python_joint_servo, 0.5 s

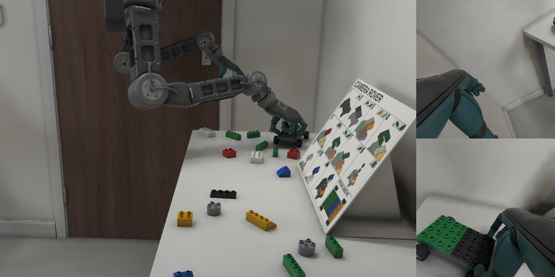R joints -2 21 -20 105 -4 -60 63, 516 -213 37, 16 24 -96, 88 -47 3, 36, tips 17 12 111, 16 81 112, 6 45 64, -10 42 57. L joints -27 11 -4 139 1 -74 11, 362 231 121, 1 0 -100, -100 0 -1, 96, tips 15 12 123, 21 -106 124, 4 -106 125, -13 -107 122. Torso joints 385. Base. Camera 158 -1616 449, 6 96 -29, 100 -6 1
right.servo_j([-0.037, 0.373, -0.349, 1.840, -0.072, -1.053, 1.091])
right.gripper.move(0.036)
right.move_thumb(0.017, 0.012, 0.111)
right.move_index(0.016, 0.081, 0.112)
right.move_middle(0.006, 0.045, 0.064)
right.move_ring(-0.010, 0.042, 0.057)
left.servo_j([-0.478, 0.190, -0.062, 2.425, 0.020, -1.287, 0.193])
left.gripper.move(0.096)
left.move_thumb(0.015, 0.012, 0.123)
left.move_index(0.021, -0.106, 0.124)
left.move_middle(0.004, -0.106, 0.125)
left.move_ring(-0.013, -0.107, 0.122)
torso.move(0.385)
base.move(0.000, 0.000, 0.000)

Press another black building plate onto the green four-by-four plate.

right.servo_j([-0.026, 0.369, -0.349, 1.831, -0.070, -1.070, 1.084])
right.gripper.move(0.027)
right.move_thumb(0.015, 0.018, 0.111)
right.move_index(0.016, 0.075, 0.111)
right.move_middle(0.006, 0.044, 0.065)
right.move_ring(-0.010, 0.043, 0.058)
left.servo_j([-0.476, 0.189, -0.063, 2.427, 0.020, -1.291, 0.194])
torso.move(0.384)
